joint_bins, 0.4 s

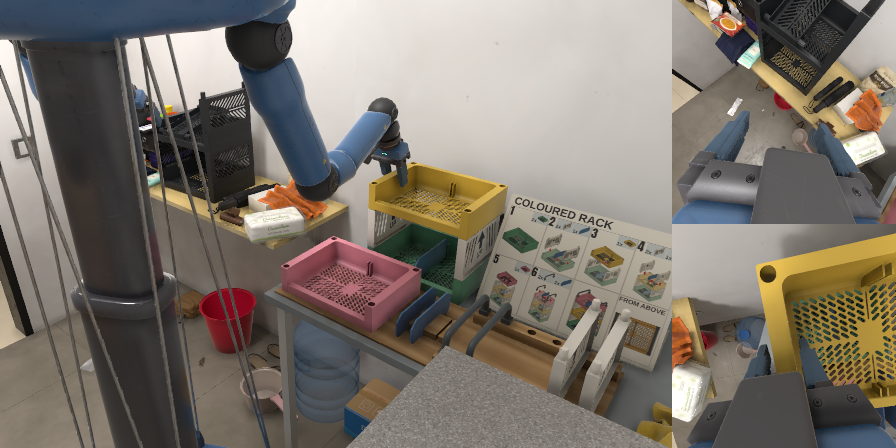R joints 20 22 90 -3 -92 7, 596 -413 1045, 31 -16 -94, -46 -89 1, 42. L joints 19 15 117 7 -93 -8, 592 361 1172, 64 9 -77, 14 -99 0, 94. Torso joints 832. Base. Camera -852 -557 1624, 87 19 -45, 21 -98 0

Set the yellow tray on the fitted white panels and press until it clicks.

138 136 148 132 100 118 114 127 128 129 128 128 128 255 128 128 128 128
